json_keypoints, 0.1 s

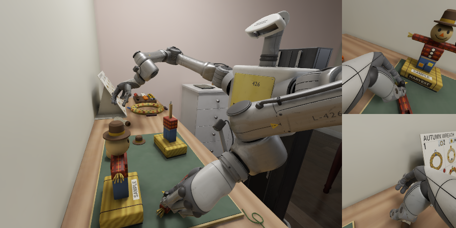R 657 -305 938, 39 33 -86, 64 -76 0, 50, tips 13 18 134, 26 84 136, 7 83 136, -11 43 71. L 566 271 855, 43 -56 -71, -79 -61 1, 5, tips 16 -36 134, 17 -65 135, 7 -48 68, -11 -46 60. Base. Camera 665 553 1156, -31 -90 -31, -95 31 3
{"right": {"points": [609.3, -345.0, 1041.2, 634.1, -278.6, 938.4, 678.9, -331.7, 938.3], "thumb": [13.2, 17.8, 134.4], "index": [25.5, 83.7, 135.6], "middle": [7.0, 83.5, 135.6], "ring": [-11.0, 43.5, 71.4]}, "left": {"points": [514.3, 337.7, 939.9, 555.8, 263.0, 854.7, 575.2, 278.2, 854.5], "thumb": [16.2, -36.1, 133.9], "index": [16.7, -65.3, 135.3], "middle": [7.3, -48.5, 67.8], "ring": [-11.0, -46.1, 60.5]}, "base": [0.0, 0.0, 0.000]}

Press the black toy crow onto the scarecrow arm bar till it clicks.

{"right": {"points": [609.3, -344.9, 1041.2, 633.9, -278.3, 938.3, 679.0, -331.8, 938.3], "thumb": [13.0, 18.0, 134.4], "index": [25.5, 83.8, 135.6], "middle": [7.0, 83.4, 135.6], "ring": [-10.5, 43.5, 71.5]}, "left": {"points": [513.8, 337.5, 937.0, 557.2, 264.3, 851.8, 573.0, 276.6, 851.6], "thumb": [17.2, -46.1, 130.9], "index": [18.2, -55.3, 132.3], "middle": [7.2, -48.1, 68.1], "ring": [-11.0, -46.0, 60.6]}, "base": [0.2, 0.1, 0.000]}
